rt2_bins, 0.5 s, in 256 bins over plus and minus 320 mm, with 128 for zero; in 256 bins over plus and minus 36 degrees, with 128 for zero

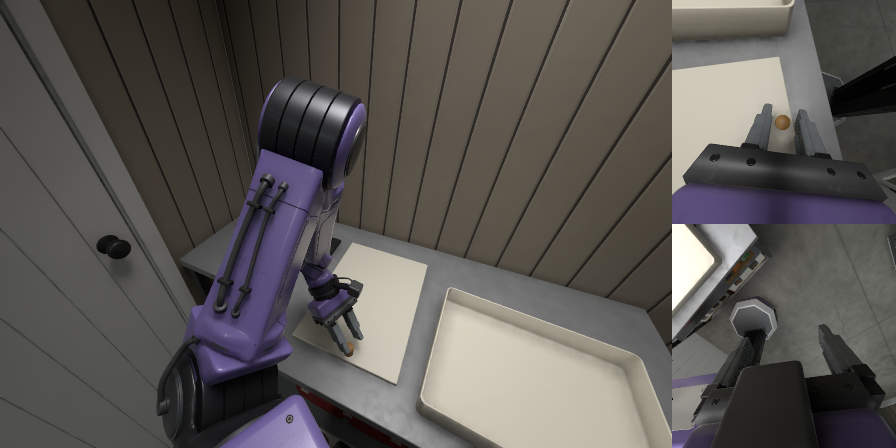R 374 -403 356, 0 0 -100, 0 -100 0, 94. L 308 309 65, 9 -58 -81, -99 -16 0, 34. Base. Head 55 36. Camera 100 71 620, 46 66 -59, 82 -58 0

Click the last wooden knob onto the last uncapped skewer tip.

0 128 128 128 128 128 128 0 128 128 118 128 128 128 165 128 128 128 128 128
